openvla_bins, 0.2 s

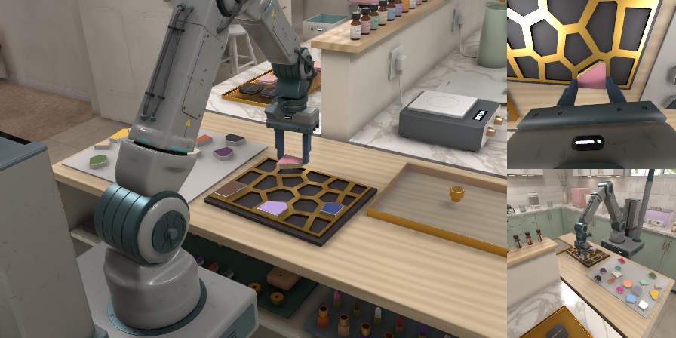R 93 -30 1228, 5 88 47, -88 -18 43, 53. Camera 609, -5 -88 -47

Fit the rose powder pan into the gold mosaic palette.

129 128 128 128 128 128 100
